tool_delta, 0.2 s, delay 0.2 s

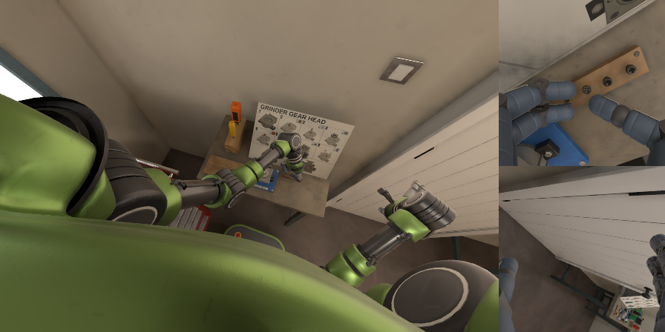R 544 676 170, 59 64 48, 50 -77 41, 126, tips 0 -75 146, 12 74 147, -12 74 147. L 205 892 352, 0 100 -1, 58 -1 -81, 12, tips 0 15 130, 12 -14 131, -12 -14 131. Base. Head 20 66. Camera 918, 0 91 41, 100 0 0

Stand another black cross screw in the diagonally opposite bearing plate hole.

R500500500500500500500i500500500m500500500 L499501503500500500501t500500500i500501500m500500500
